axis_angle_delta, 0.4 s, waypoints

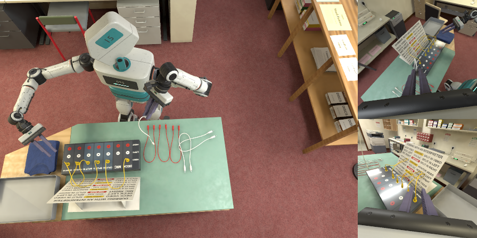R 617 -272 199, 46 75 -48, 85 -53 0, 26. L 388 245 478, 48 -31 -82, -54 -84 1, 11. Base. Camera 779 458 1507, -37 -6 -93, -21 98 2

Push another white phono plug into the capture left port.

right position: -0.6 0.4 0.0; rotation: 0.01 0.01 1.00 1.5; gripper: 2.9
left position: 2.1 -6.3 4.8; rotation: -0.40 -0.54 -0.74 14.8; gripper: 0.0
base: 0.0 0.0 0.0
